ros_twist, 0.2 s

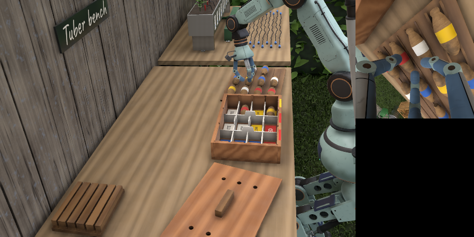R 386 -157 85, -23 17 -96, 48 -84 -27, 32, tips 0 -34 147, 18 11 146, -15 9 147. Base. Camera -30 1434 846, 38 -77 -50, -91 -40 -9

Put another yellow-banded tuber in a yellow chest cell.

twist: {linear: {x: 0.031, y: -0.123, z: -0.023}, angular: {x: 0.23, y: -0.40, z: 1.05}}
gripper: {position: 0.032}
thumb: {thumb_x: 0.000, thumb_y: 0.000, thumb_z: 0.000}
index: {index_x: 0.000, index_y: 0.000, index_z: 0.000}
middle: {middle_x: 0.000, middle_y: 0.000, middle_z: 0.000}
cmd_vel: {linear: {x: 0.000, y: 0.000}, angular: {z: 0.00}}
